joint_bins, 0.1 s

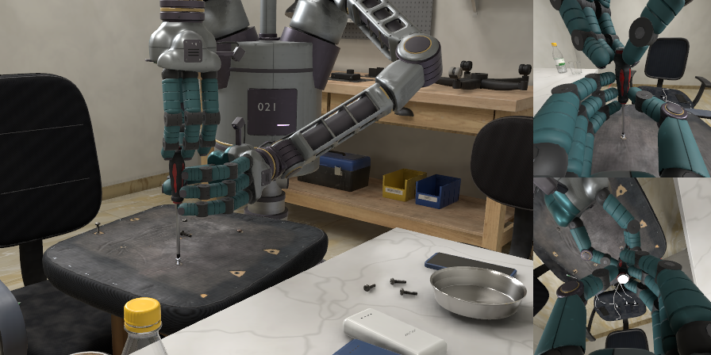R joints 8 55 10 73 -35 57 1, 831 -235 214, 1 -1 -100, 96 29 1, 20, tips 0 -23 230, 37 8 232, 0 25 234, -37 17 234. L joints 32 103 41 89 119 43 -136, 827 -238 121, 75 -66 -1, -66 -75 0, 18, tips 0 26 232, 37 -26 234, 0 -20 235, -37 -14 235. Torso joints 176. Camera 2074 -178 461, -97 8 -25, 8 100 1

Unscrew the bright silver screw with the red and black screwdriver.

133 128 135 130 122 129 91 7 128 128 128 128 128 128 128 127 127 128 128 128 128 128 128 128 128 128 128 4 128 128 128 128 128 128 128 128 128 128 128 128 128
